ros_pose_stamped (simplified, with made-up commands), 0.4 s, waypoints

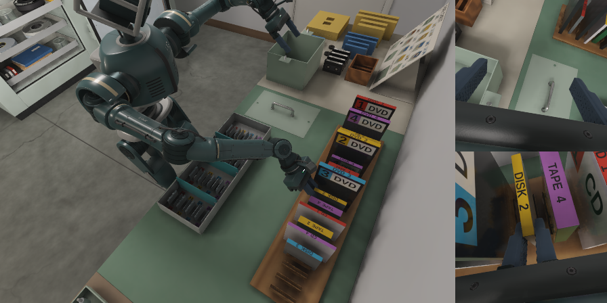R 747 -133 93, 70 -10 -71, -14 -99 0, 12. L 484 380 293, 70 0 -71, -1 -100 0, 110. Base. Camera 715 -613 892, -31 52 -79, 90 43 -7
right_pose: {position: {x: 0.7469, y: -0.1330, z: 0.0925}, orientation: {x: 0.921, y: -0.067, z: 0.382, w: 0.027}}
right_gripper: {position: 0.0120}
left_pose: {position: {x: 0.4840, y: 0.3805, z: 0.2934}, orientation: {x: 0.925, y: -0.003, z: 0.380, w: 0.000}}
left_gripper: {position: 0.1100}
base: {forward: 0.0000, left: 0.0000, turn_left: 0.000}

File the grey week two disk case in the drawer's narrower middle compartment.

right_pose: {position: {x: 0.7407, y: -0.1312, z: 0.1090}, orientation: {x: 0.921, y: -0.067, z: 0.383, w: 0.027}}
right_gripper: {position: 0.0000}
left_pose: {position: {x: 0.4839, y: 0.3805, z: 0.2935}, orientation: {x: 0.925, y: -0.003, z: 0.381, w: 0.000}}
